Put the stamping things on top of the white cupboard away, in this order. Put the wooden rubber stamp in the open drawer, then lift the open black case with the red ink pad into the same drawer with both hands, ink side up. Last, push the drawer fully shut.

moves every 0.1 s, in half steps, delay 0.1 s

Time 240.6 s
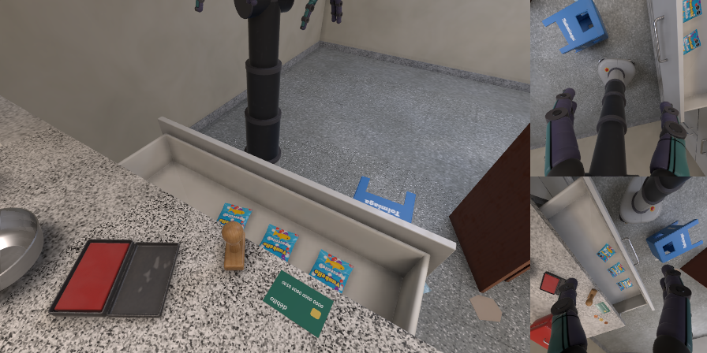C545 R482525376500600500582500558083t500450596i508549597m492549597e488441414 L529539409500600500418500442083t500550596i508451597m492451597e571471435

hold
R500502500 L500502500
R500512500e500512500 L500512500e500512500
R500522500e500524503 L500522500e500524500
R499532502e500536503 L499532502e500534500
R499542502e500540497 L499542502e500540500
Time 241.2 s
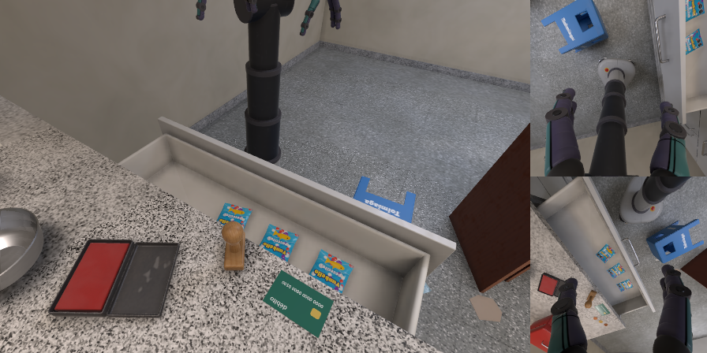C545 R482527376500600500582500558083t500450596i508549597m492549597e488444414 L529542409500600500418500442083t500550596i508451597m492451597e571474435

R500552500e497542490 L500552500e500546497
R500550500e499542492 L500548500e500546497
R500542500e501540498 L500542500e500542500
R500538500e500540500 L500540500e500540500
R500540500e500540500 L500540500e500540500
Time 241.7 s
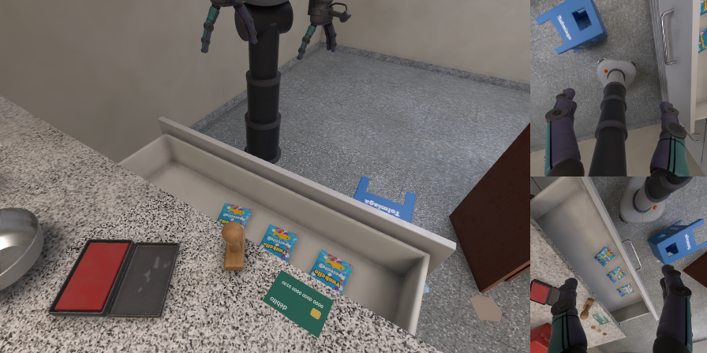C545 R482541376500600500582500558083t500450596i508549597m492549597e488455413 L529556409500600500418500442083t500550596i508451597m492451597e571486434

R500538500e500540503 L500538500e500540500
R499538502e500540503 L500538500e500540500
R499540502e500540500 L500540500e500540500
R500538500e500540500 L500538500e500540500
R500538500e500540500 L500538500e500538500
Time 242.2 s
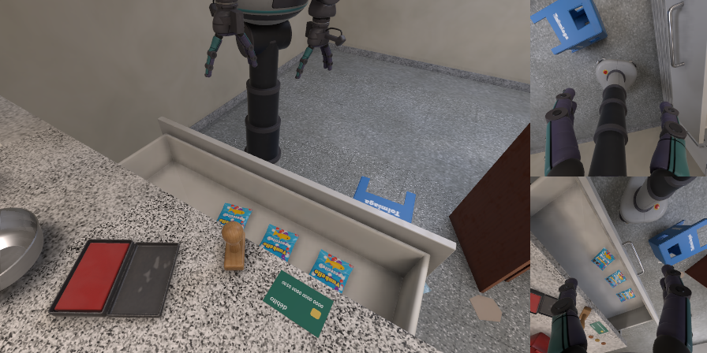C545 R482551376500600500582500558083t500450596i508549597m492549597e488467413 L529566409500600500418500442083t500550596i508451597m492451597e571497434

R500540500e500540500 L499538502e500538500
R500540500e499540502 L499538502e500540500
R500542500e500542500 L500542500e500542500
R500540500e500542503 L500542500e500542500
R499542502e500542500 L500542500e500542500
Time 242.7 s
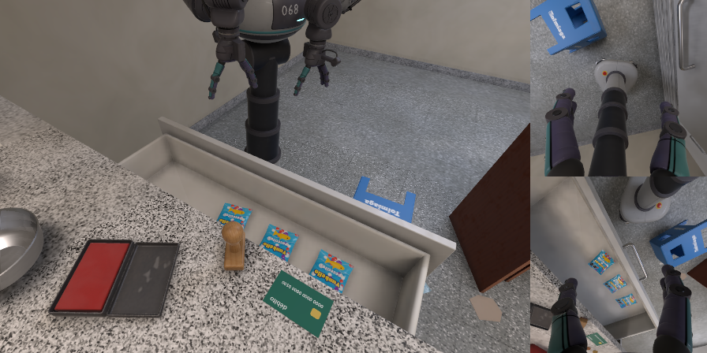C545 R482564376500600500582500558083t500450596i508549597m492549597e488478413 L529578409500600500418500442083t500550596i508451597m492451597e571508434

R499540502e499540502 L500538500e502540501
R500532500e501540508 L500532500e502538504
R500520500e501532511 L500522500e502528504
Re502516507
R500502500
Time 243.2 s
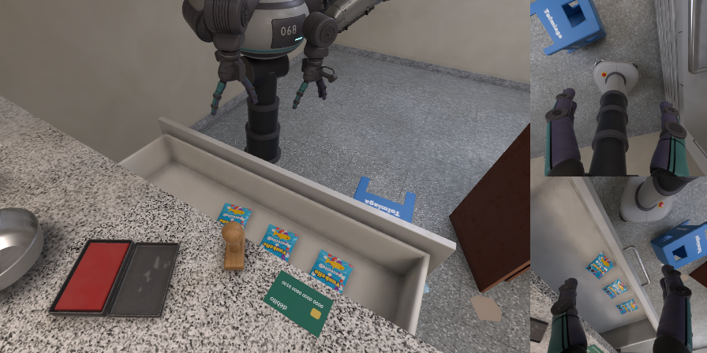C545 R482572376500600500582500558083t500450596i508549597m492549597e488489414 L529587409500600500418500442083t500550596i508451597m492451597e571518435

hold
hold
hold
R502498484498506499500t500501500i500499500m500499500e491500488 L495504481498498503500t500499500i500501500m500501500
R504496462495512496500e486500476 L489506456494494508500t500494502i500505502m500505502
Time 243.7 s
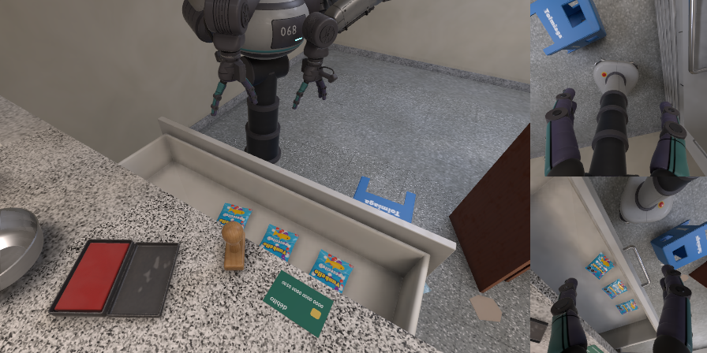C545 R482572376500600500582500558083t500450596i508549597m492549597e489489414 L529587409500600500418500442083t500550596i508451597m492451597e571518435

R508496435489524494500t500504501i500498501m500498501e493506464 L481510424489488514500t500499500i500501500m500501500
R509494413483536492500t500514504i500490503m500490503e503514457 L473514398484484520500t500496500i500504500m500504500
R510492406481542492500t500502500i500497500m500497500e512520459 L470516385477480526500t500497499i500503499m500503499
R509494411478544493500t500502499i500497499m500497499e516524464 L468516381473476527500i500503499m500503499
R510494416478544493500i500500498m500500498e522526469 L468516381472476526500t500497499i500504499m500504499
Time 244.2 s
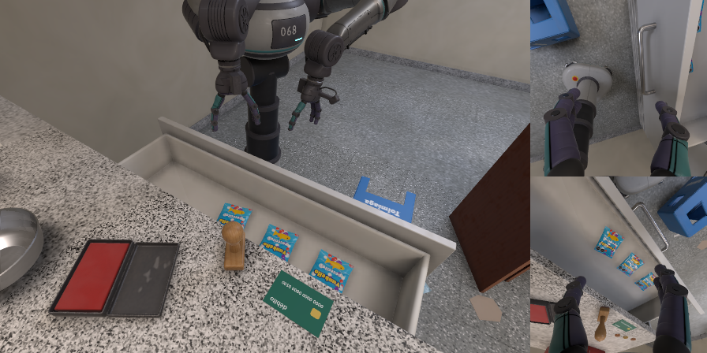C545 R485570355504599486595501531074t500458598i508543598m492543598e488492405 L522590384483597484430477433077t500545596i508456597m492456597e567527428

R511492417478544496500t500501499i500498499m500498499 L470518383470476525500t500497500i500504500m500504500
R513492419478544498500t500503499i500497499m500497499 L472532389472478523500t500497500i500505500m500505500
R512494420477544500500t500506501i500495501m500495501 L474546406475480519500t500497500i500505500m500505500
R510494416476544502500t500520500i500485501m500485501e529548469 L485552445480486512500t500497500
R511494412478544503500t500500499i500498500m500498500e528558464 L494548482487492507500t500497500
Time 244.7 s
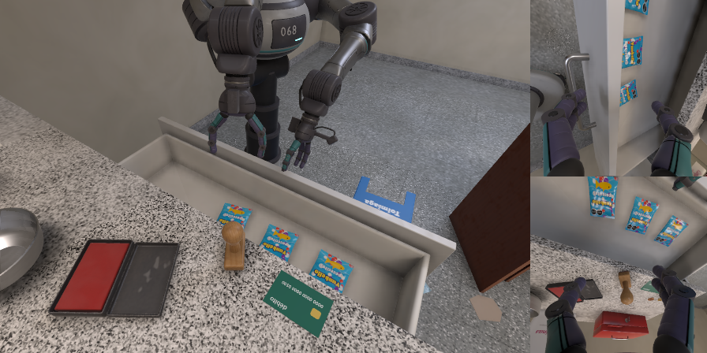C545 R487569332496594465599500488067t500461597i508539597m492539597e496501397 L514599355470585457451448430067t500540596i508462597m492462597e553545421

R513492409478544506500t500499499i500498499m500498499 L498528499495496503500t500497500
R514492407479540507500t500495499i500501499m500501499 Lt500492501i500508501m500508501
R511494427486528505500t500500499 Lt500501500i500501500m500501500
R507496452492516504500t500506500i500495500m500495500 L500500500t500499500i500501500m500501500
R503498477494508501500t500515499i500488499m500488499 Lt500502500i500497500m500497500
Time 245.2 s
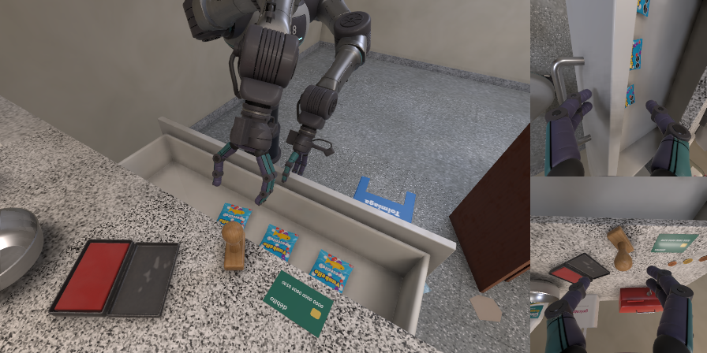C545 R490567309478586455590500456058t500464596i508534597m492534597e500519385 L514604354469583453454444431058t500536597i508467597m492467597e551550421

R502498494t500501500i500501500m500501500
Rt500497500
hold
Rt500496500i500503500m500503500
L500498500
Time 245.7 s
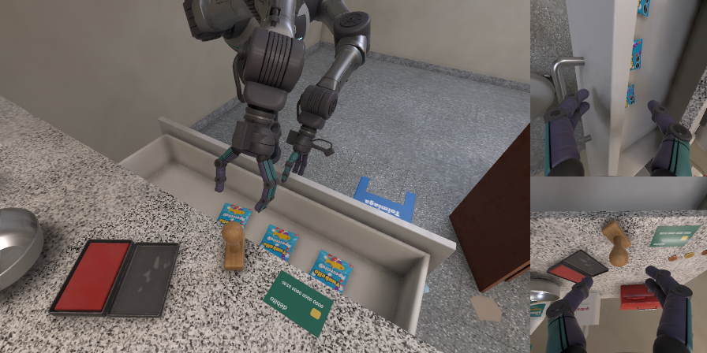C545 R490567307476586454589500454056t500467596i508533597m492533597e499522382 L514604354469583453454444431061t500537597i508464597m492464597e551550421

Re499506502 Le503500500
R500498500e497512500 Le506504499
Re496514502 Le507506501
Re496516502 Le507508501
R499498502e494520501 Le507510501
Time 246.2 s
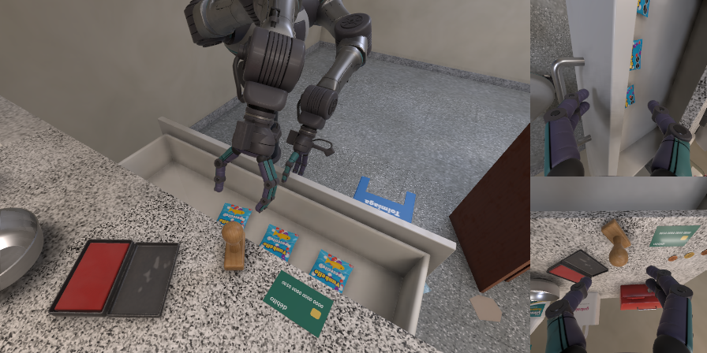C545 R490567307476586454589500454057t500466596i508534597m492534597e499524383 L514604354469583453454444431061t500537597i508464597m492464597e552551421

Re492524501 L500496500e507512501
Re492526501 Le509514502
Re491528498 Le506516502
Re490528497 Le506516502
Re488530496 L499500502e503516502
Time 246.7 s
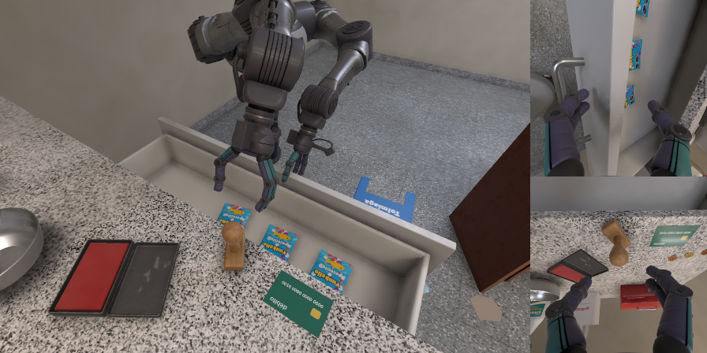C545 R490567307476586454589500454057t500466596i508534597m492534597e497531383 L514604354469583453454444431061t500537597i508464597m492464597e554555421

Re487530495 Le503518502
Re487530495 Le503518502
Re487526495 Le502516501
R500500500e488524493 L500500500e502514501
Re489522494 Le502512501
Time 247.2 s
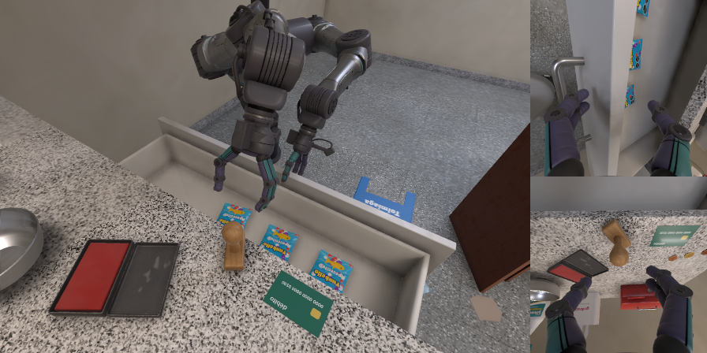C545 R490566308476586454589500454057t500466596i508534597m492534597e493539382 L514604354469583453454444431061t500537597i508464597m492464597e555559421

hold
Re495510496 Le500506500
hold
hold
hold
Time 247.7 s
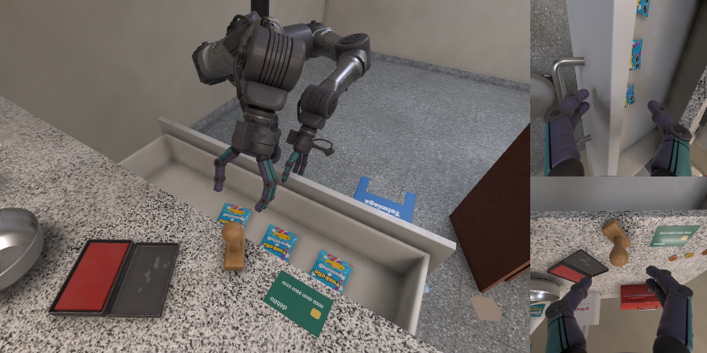C545 R490567307476586454589500454057t500466596i508534597m492534597e492542381 L514604354469583453454444431061t500537597i508464597m492464597e555561422

hold
R498512499t500501500i500499500m500499500 L499514502
R495522493t500502500 L500526503
R493536487 L504540508
R491548483t500506500i500496500m500496500 L510546516
R491546483t500500499i500499500m500499500 L519530528
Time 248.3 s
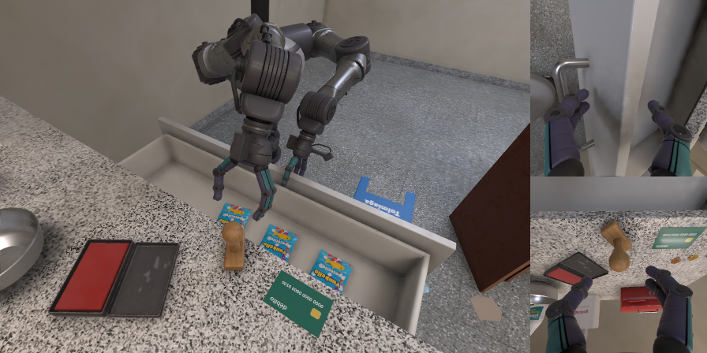C545 R489571306476586454589500454055t500467596i508533597m492533597e492544380 L515609355469583453454444431061t500537597i508464597m492464597e556564422

R491534485t500503500i500496500m500496500 L528510542
R495520491t500502500i500496500m500496500 L537504557t500496500
R498512493t500504500i500494500m500494500 L542502566t500494501
Rt500507500i500492500m500492500 L543502569t500493501
Rt500509500i500490500m500490500 L541502568t500492501
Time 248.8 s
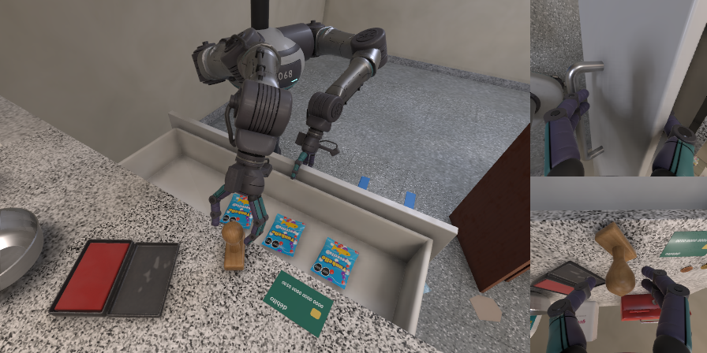C545 R487580302476586454589500454046t500471596i508528597m492528597e490549377 L522613367469583453454444431066t500541595i508464597m492464597e568559428

Rt500511500i500488500m500488500 L542502566t500492501
Rt500511500i500489500m500489500 L540502562t500491501
Rt500504499i500497499m500497499 L532500550
Rt500508497i500495498m500494498 L524500537t500492502
Rt500514495i500491496m500490496 L516496522t500494501
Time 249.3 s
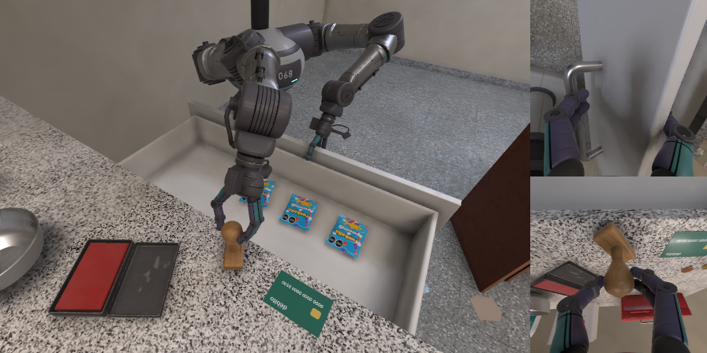C545 R487580302476586454589500454026t500480597i508517598m492518598e490549377 L532613383469583453455444431061t500537595i508464597m492464597e580554439

Rt500514495i500490497m500489496 L509484515
Rt500514495i500489497m500488496 L503456505
L500432497t500498501
L498436496t500502500
L498454499t500505500
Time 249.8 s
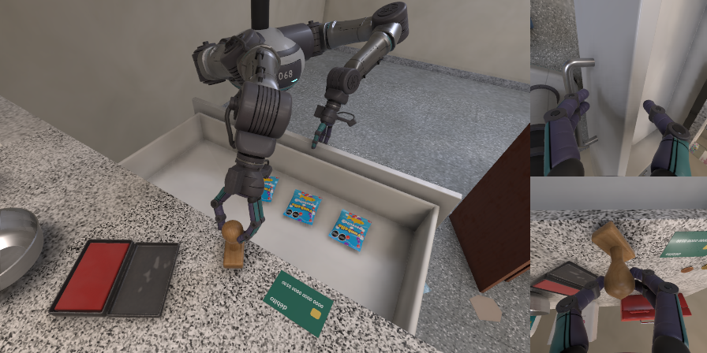C545 R487580302476586454589500454024t500482596i508516596m492518596e490549377 L534604386469583453454444431056t500532597i508464597m492464597e582548444

L500476500
hold
hold
hold
R504484508 L499500502
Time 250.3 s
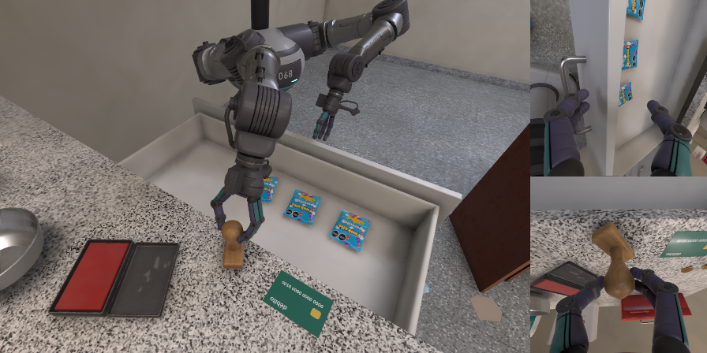C545 R487580302476586454589500454024t500482595i508516596m492518596e490549377 L534598385469583453454444431061t500536597i508464597m492464597e582546446

R512470520
R531476547
R547494573
R548530575
R539568561
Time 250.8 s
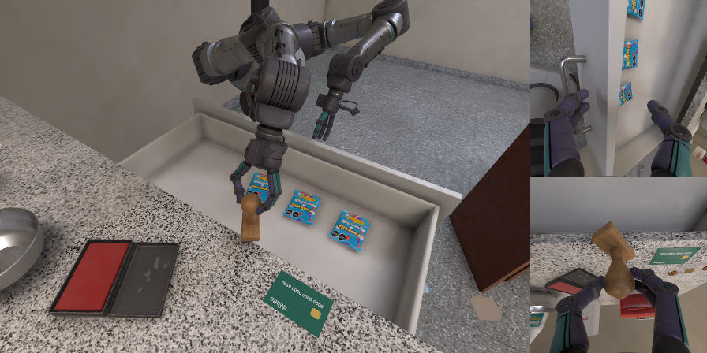C545 R495577314477585454589499454024t500482595i508516596m492518596e499542387 L534598386469583453454444431061t500536597i508464597m492464597e582546446

R520596533e524510524
R506608512e501512493
R500604503e493518477
R500594500e497528475
R500588500e503538477
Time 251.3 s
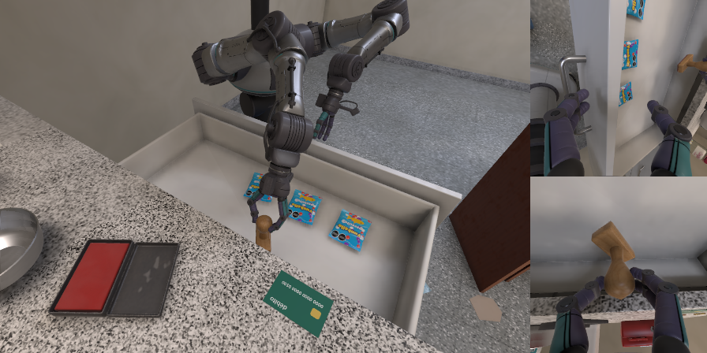C545 R499603320476586454589500454024t500482595i508516597m492518596e505545392 L534598385469583453454444431061t500536597i508464597m492464597e582546446

R499582502
R499560502
R500536500
R500518500
R500510500
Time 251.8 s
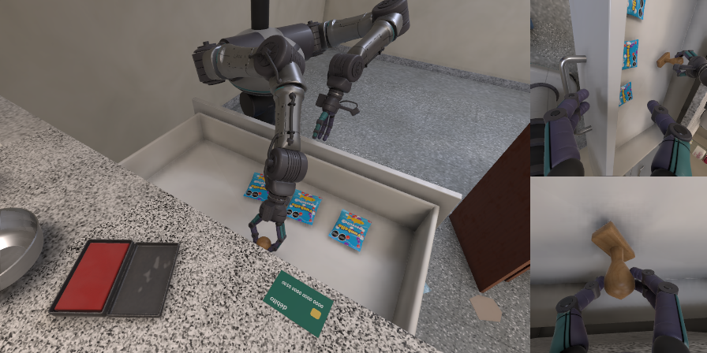C545 R499619320476586454589500454024t500482595i508516597m492518596e506554387 L534598385469583453454444431061t500536597i508464597m492464597e582546446

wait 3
Rt500507498i500495499m500494499
Rt500500499i500499500m500499500
Rt500499500i500501500m500501500
hold
Rt500500501i500501500m500501500
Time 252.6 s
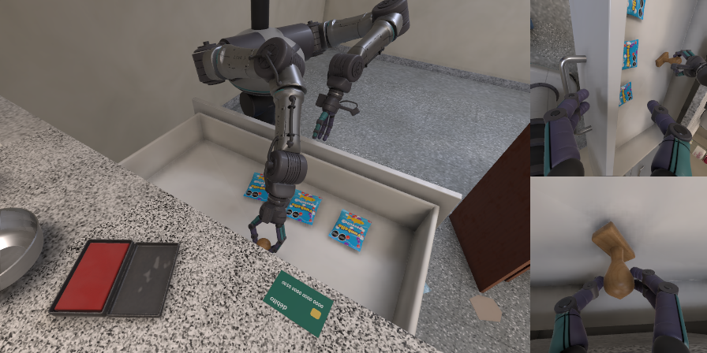C545 R499621320477586454589500454027t500480595i508517597m492518597e506555387 L534598385469583453454444431061t500536597i508464597m492464597e582546446

Rt500499500i500501500m500501500
Rt500497500i500504500m500503500
Ri500503500
hold
Ri500502500
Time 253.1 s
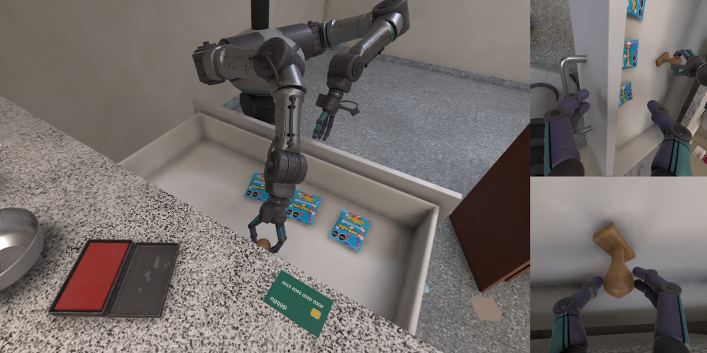C545 R499621320476586454589500454032t500477596i508520597m492521597e506555387 L534598385469583453454444431061t500536597i508464597m492464597e582546446

R502490504m500501500
R506472512
R508446516503504500500i500501500e496458518
R508416516508512496500e483442515
R506406512513524490500i500501500m500501500e474446507
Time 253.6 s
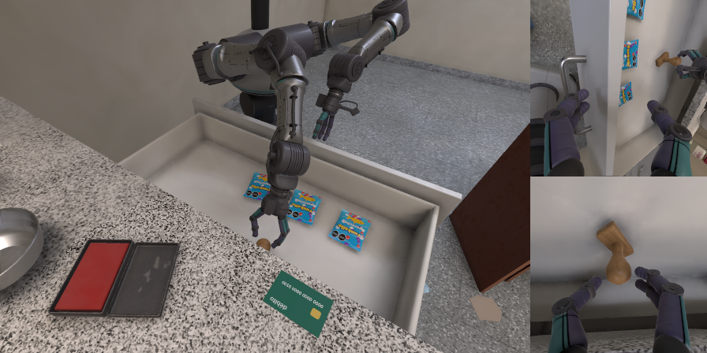C545 R500615322476586455588500453035t500477596i508522597m492522597e506550389 L534598385469583453454444431061t500536597i508464597m492464597e582546446

R503414505518536484500e471466492
R496426499522542479500t500499500i500501500m500501500e466482479
R487434495521544476500
R475448490520546475500
R462464483517546472500
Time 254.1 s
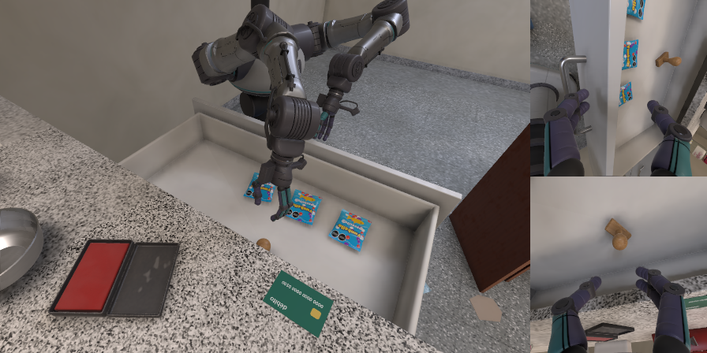C545 R500594323479594475571497430036t500476596i508523597m492523597e497541386 L534598385469583453454444431061t500536597i508464597m492464597e582546446

R454476477514544473500i500501500m500501500
R450486476512544471500
R452492477509544469500
R452496477506544469500
R452496477503544470500
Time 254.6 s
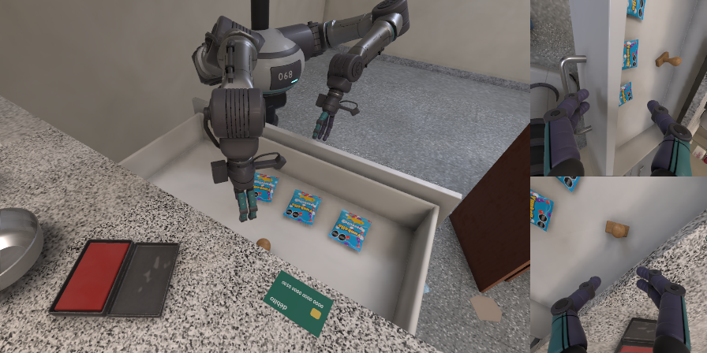C545 R488586318502600495530494405037t500476596i508524597m492524597e482543375 L534598385469583453454444431061t500536597i508464597m492464597e582546446

R452494477501544470500
R452494477498544470500t500499500i500501500m500501500
R452494477493544469500
R449494478492544468500
R449494478491544470500
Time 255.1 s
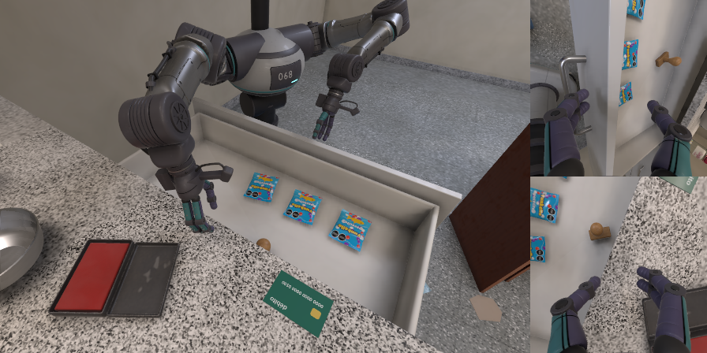C545 R477585312525596490490492401038t500475596i508524597m492524597e468544372 L534598385469583453454444431061t500536597i508464597m492464597e582546446

R447496477488544473500t500499500
R446494475485544473500
R444494474483544474500i500501500m500501500
R440494473481544475500
R443494476482538481500
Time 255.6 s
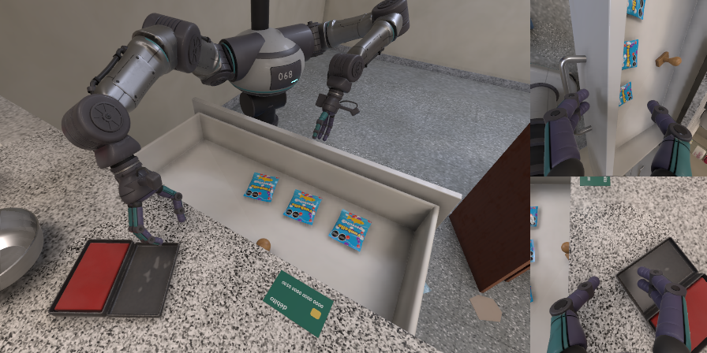C545 R461583304542582462444490417039t500474596i508525597m492525597e456540374 L534598385469583453454444431061t500536597i508464597m492464597e582546446

R455496480487526487500e482504501
R473496486492514494500
R489498494497506498500
hold
hold
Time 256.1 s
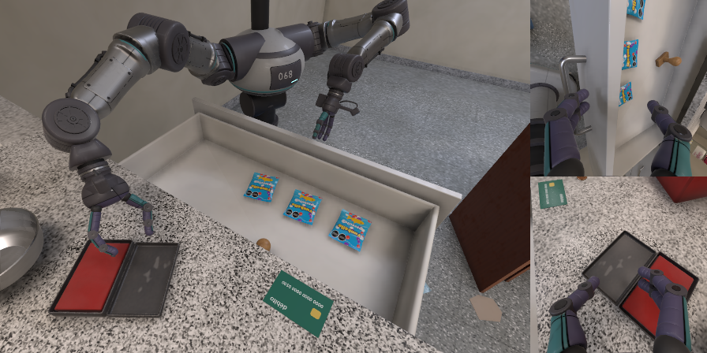C545 R451582299540573445427490433040t500474596i508525597m492525597e451541375 L534598385469583453454444431061t500536597i508464597m492464597e582546446

hold
R505506494500502500500
R511512483500506500500
R518522471500508503500t500505500i500496500m500496500
R522530462500510503500t500501500i500499500m500499500
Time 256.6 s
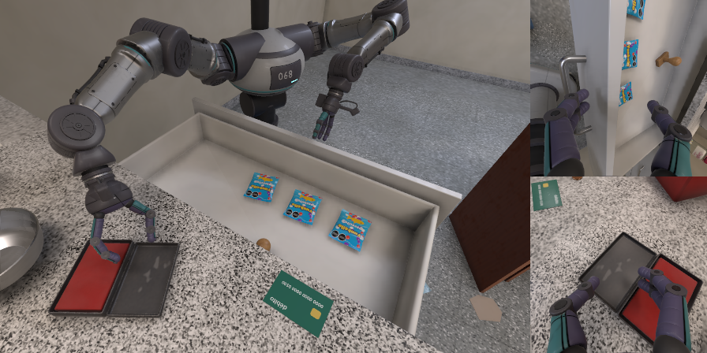C545 R452584297539573444425490434040t500474596i508525597m492525597e452542374 L534598385469583453454444431061t500536597i508464597m492464597e582546446

R517532468500508500500
R509528482500504500500
R503520492500502500500
R501512498
R498506509500498500500
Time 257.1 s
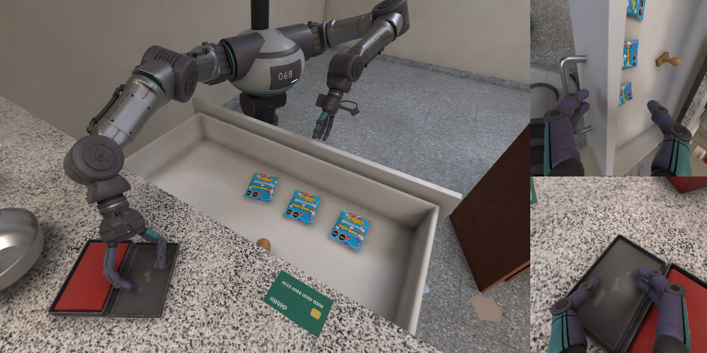C545 R455592291535574442422489439037t500476596i508524597m492524597e454553369 L534598385469583453454444431061t500536597i508464597m492464597e582546446

R492504519500494500500
R484504536502488501500t500498501
R479504552502484501500
R478504561500482500500t500497501
R478504561500480500500
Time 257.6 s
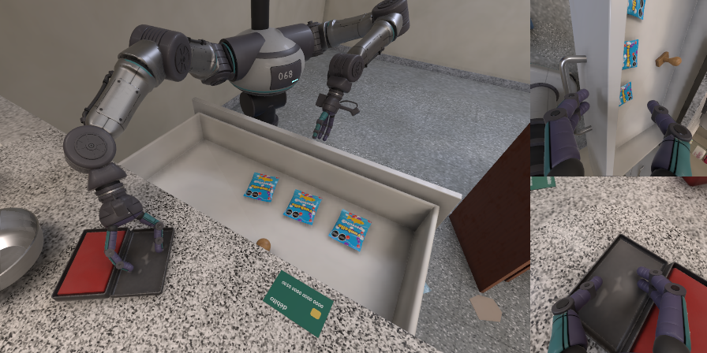C545 R452592299540574446428489432036t500477596i508524597m492525597e451545373 L534598386469583453454444431061t500536597i508464597m492464597e582546446

R478504561502480501500t500496501
R476504563502480501500t500495501
R476504563502480501500
R475504562500480500500t500495501e474478530
R476504560499480502500e482480526
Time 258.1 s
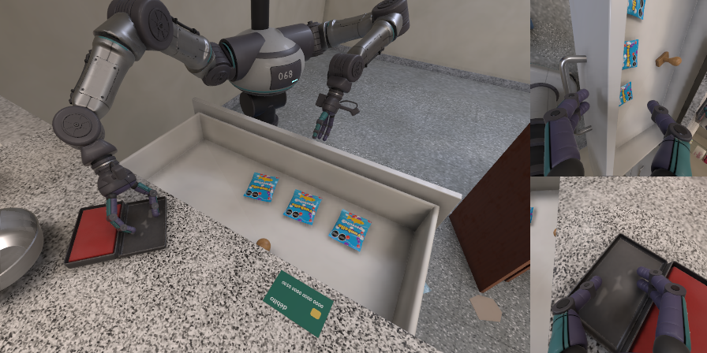C545 R447592314549574453440489421036t500477596i508524597m492524597e442535382 L534598386469583453454444431061t500536597i508464597m492464597e582546446

R478504557500482503500t500494500e491482521
R483504545502486501500e497488513
R489504530500490500500e501494506
R493504515
R498504506
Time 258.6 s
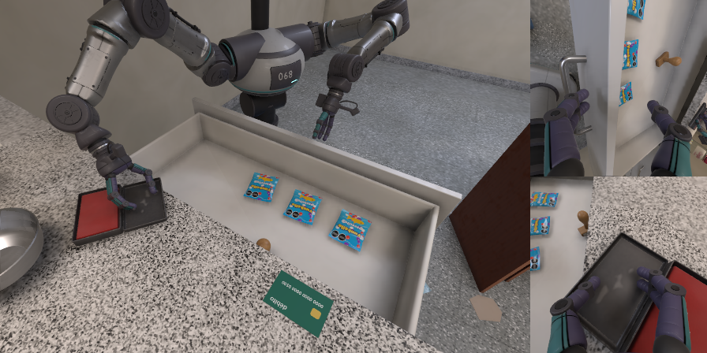C545 R442592327555574460451489413038t500475596i508524597m492524597e440531386 L534598386469583453454444431061t500536597i508464597m492464597e582546446

hold
hold
R498488503t500495501e511494499
R495474503502502501500t500493501i500502500m500503500e526488500
R489468504505510507500t500497500i500504500m500504500e536484500
R482470506510518510500t500500499e541484499
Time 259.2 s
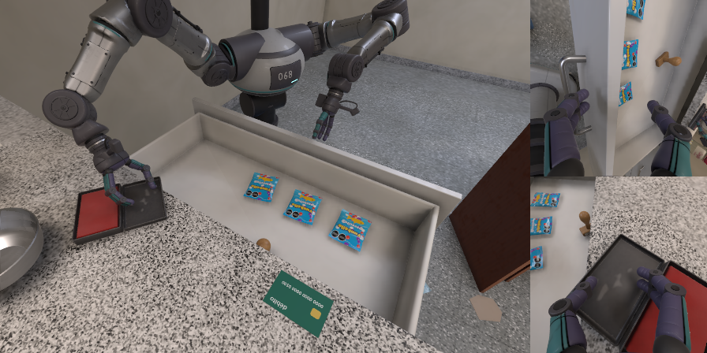C545 R441589328554574460451490414043t500471596i508524597m492524597e443530386 L534598385469583453454444431061t500536597i508464597m492464597e582546446

R477476507514526511500t500498499i500506500m500506500e538486497
R472480506517530511500t500499500i500503500m500503500
R471484505519532512500t500496500i500505500m500505500
R468486505521534512500t500499500i500501500m500501500
R468488505523534510500t500497500i500504500m500504500
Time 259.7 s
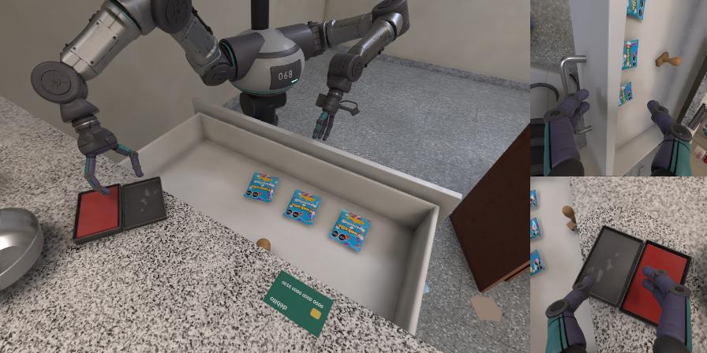C545 R435583329536584460432495427051t500468596i508530597m492530597e452526386 L534598385469583453454444431061t500536597i508464597m492464597e582546446

R468488505523534510500t500499500i500501500m500501500
R468490505522534507500t500496500i500505500m500505500
R468490505523534506500t500499500i500501500m500501500
R468490505522530504500t500496500i500504500m500504500
R471490505518524504500t500499500i500501500m500501500
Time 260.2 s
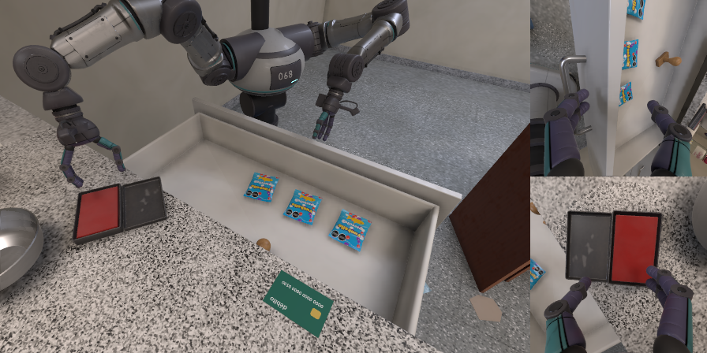C545 R425580331518594471412502452058t500465596i508534597m492534597e456530382 L534598385469583453454444431061t500536597i508464597m492464597e582546446

R476492504512516501500t500496500i500504500m500504500
R485494503506510499500t500494500i500507500m500507500
R493496502503504500500t500491500i500510500m500510500
R497500500t500491501i500511500m500511500
Rt500492500i500508500m500508500
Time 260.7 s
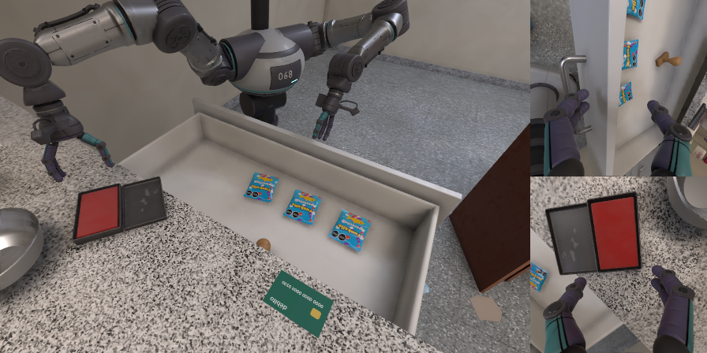C545 R420578332513597479406505465068t500460596i508539597m492539597e454532380 L534598385469583453454444431061t500536597i508464597m492464597e582546446

Rt500495500
hold
hold
R502508497
R505518494497498500500
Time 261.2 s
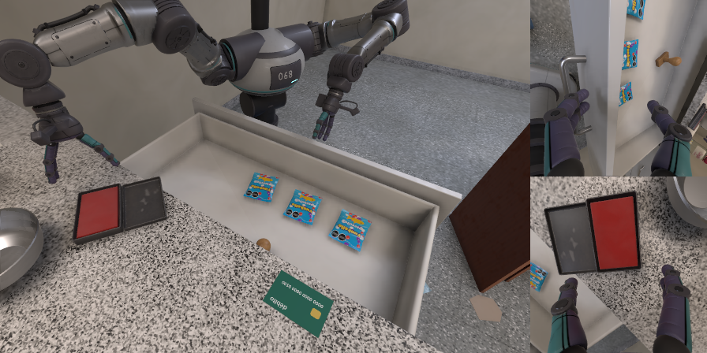C545 R420579332513597479406505465083t500450596i508549597m492549597e454533380 L534598385469583453454444431061t500536597i508464597m492464597e582546446

R507534488494496498500
R510544485492496497500t500501500i500499500m500499500
R508544486t500505502i500496501m500496501e505518487
R506536489497498500500t500501500i500499500m500499500
R503524492t500503501i500498501m500498501
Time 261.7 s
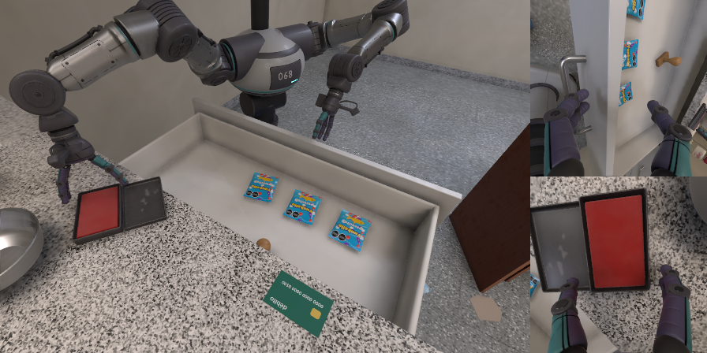C545 R422589328515596475407505462083t500452597i508547598m492547597e454536377 L534598385469583453454444431061t500536597i508464597m492464597e582546446

R502514497t500509502i500494502m500494502
R501506498t500501500i500499500m500499500
R500502500t500504501i500496501m500496501
Rt500494498i500504498m500504498
Rt500497498i500503498m500502498
Rt500501498i500499498m500499498
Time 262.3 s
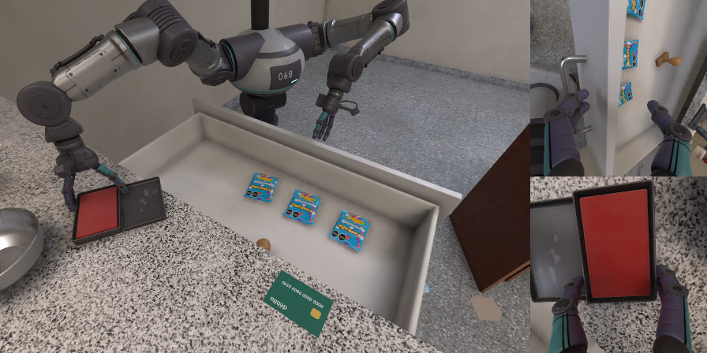C545 R422592327515596475408504462077t500456598i508544598m492544598e454537376 L534598385469583453454444431061t500536597i508464597m492464597e582546446

Rt500507499i500494499m500494499
Rt500510500i500491500m500491500
Rt500504500i500495500m500495500
Rt500499500i500499500m500499500
Rt500515502i500488502m500488502
Rt500531498i500476500m500476500
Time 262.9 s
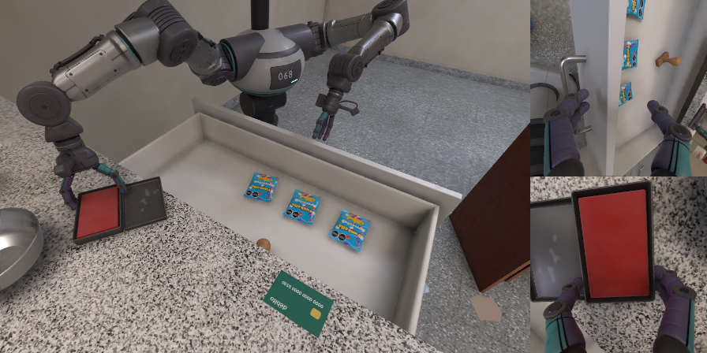C545 R422592327515596475408504462071t500458596i508540597m492540597e454537376 L534598385469583453454444431061t500536597i508464597m492464597e582546446

Rt500542492i500468497m500468497
hold
Rt500541490i500467495m500467495
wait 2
R504500498500492500500t500538492i500469496m500469496 L485492490498502499500
R510500497500482500500t500536493i500471497m500471497 L469486481498506496500t500499500i500501500m500501500
R515500497500470500500t500533495i500473498m500473498 L460482474497518485500t500496500i500502500m500502500
